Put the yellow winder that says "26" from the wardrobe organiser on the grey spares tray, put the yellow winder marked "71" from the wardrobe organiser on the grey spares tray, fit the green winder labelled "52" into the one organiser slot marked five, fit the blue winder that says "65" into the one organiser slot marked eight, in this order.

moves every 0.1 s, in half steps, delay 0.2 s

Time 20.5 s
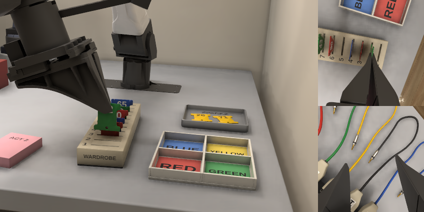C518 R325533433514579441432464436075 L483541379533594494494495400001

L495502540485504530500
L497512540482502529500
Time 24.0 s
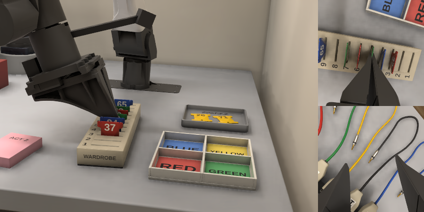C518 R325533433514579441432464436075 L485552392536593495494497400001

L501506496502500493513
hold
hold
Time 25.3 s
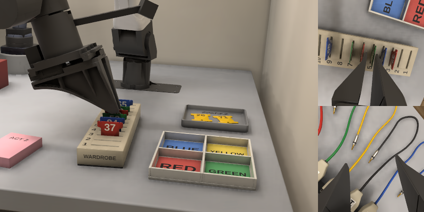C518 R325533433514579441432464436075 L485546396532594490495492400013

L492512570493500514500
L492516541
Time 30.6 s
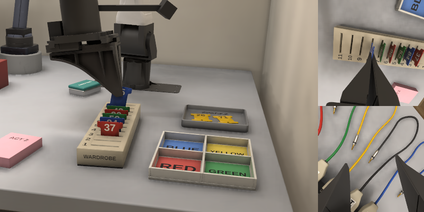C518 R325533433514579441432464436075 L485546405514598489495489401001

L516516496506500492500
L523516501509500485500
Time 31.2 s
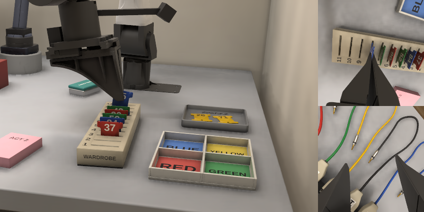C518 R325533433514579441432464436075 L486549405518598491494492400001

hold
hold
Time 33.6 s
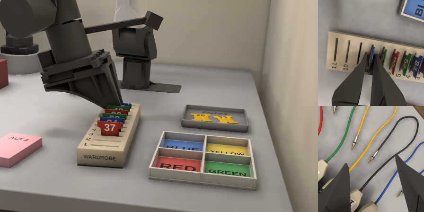C518 R325533433513579441432464436075 L485552405530595494495496400013

L513408546509498494540
L511406553515498492540
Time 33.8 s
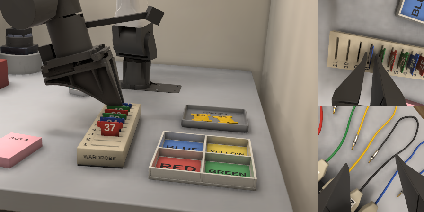C518 R325533433513579441432464436075 L485548405528595491495492400013

L509406553515500492540
L502416534503500497527
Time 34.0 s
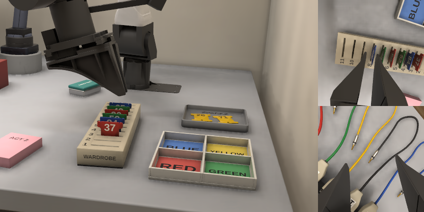C518 R325533433514579441432464436075 L486543408529595493495494400037

L497432513494500501500
L494452499490500502500
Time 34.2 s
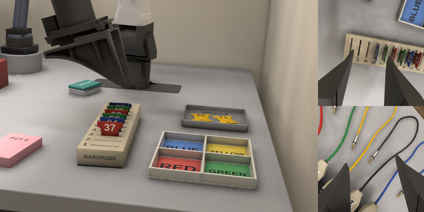C518 R325533433513579441432464436075 L486537410530595495494497400064

hold
hold
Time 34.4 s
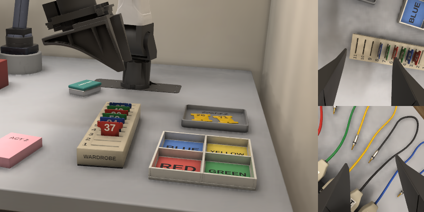C518 R325533433513579441432464436075 L486533411530595495494496400075

hold
hold
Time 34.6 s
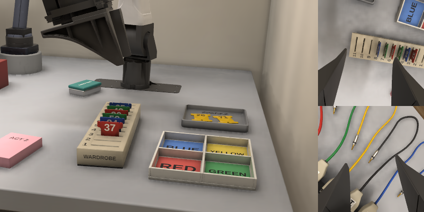C518 R325533433513579441432464436075 L486532411530595494494496400075

hold
hold
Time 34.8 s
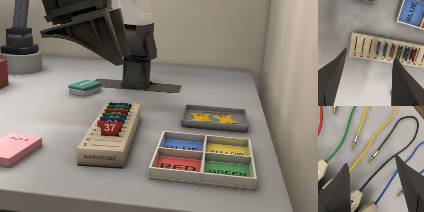C518 R325533433513579441432464436075 L486532411530595494494496400075

hold
hold
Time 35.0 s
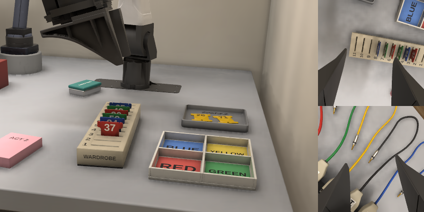C518 R325533433513579441432464436075 L486532411530595494494496400075

hold
hold
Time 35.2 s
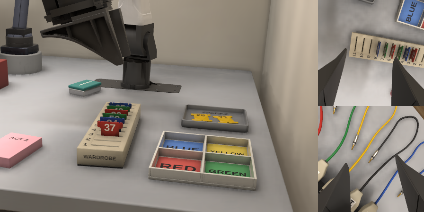C518 R325533433513579441432464436075 L486532411530595494494496400075

hold
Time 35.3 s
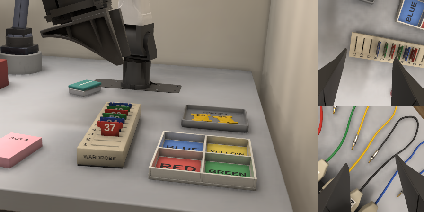C518 R325533433513579441432464436075 L486532411530595494494496400075

L498480500494498501500
done
